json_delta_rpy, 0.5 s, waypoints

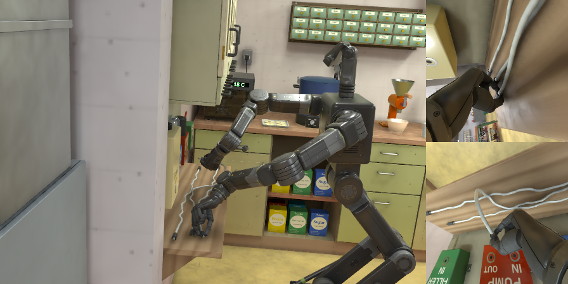R 576 -129 142, 57 -81 -16, 12 27 -96, 4, tips 16 33 124, 16 59 125, 6 45 62, -11 43 56, -22 42 51. L 545 365 13, -12 67 -73, -98 -18 0, 5, tips 15 -33 124, 16 -60 125, 7 -45 63, -10 -42 56, -22 -41 51. Base. Camera 458 2012 794, 4 -97 -25, -100 -6 6

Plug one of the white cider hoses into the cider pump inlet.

{"right": {"position": {"x": 0.4, "y": 28.1, "z": 2.0}, "rotation": {"roll": -5.3, "pitch": 5.1, "yaw": 6.5}, "grip": 0.00, "thumb": {"thumb_x": 5.2, "thumb_y": 30.9, "thumb_z": -14.0}, "index": {"index_x": 6.2, "index_y": -29.2, "index_z": -15.0}, "middle": {"middle_x": 0.0, "middle_y": 0.0, "middle_z": -0.1}, "ring": {"ring_x": 0.7, "ring_y": -0.6, "ring_z": -0.2}, "little": {"little_x": 0.8, "little_y": -0.9, "little_z": 0.9}}, "left": {"position": {"x": -0.3, "y": -0.8, "z": 0.4}, "rotation": {"roll": 0.0, "pitch": 0.2, "yaw": -0.3}, "grip": 0.00, "thumb": {"thumb_x": 1.9, "thumb_y": -13.9, "thumb_z": -5.0}, "index": {"index_x": 2.0, "index_y": 13.9, "index_z": -5.0}, "middle": {"middle_x": 0.0, "middle_y": -0.1, "middle_z": 0.0}, "ring": {"ring_x": 0.0, "ring_y": -0.8, "ring_z": 0.0}, "little": {"little_x": 0.4, "little_y": 0.0, "little_z": -0.1}}, "base": {"forward": -0.1, "left": -0.1, "turn_left": 0.0}}
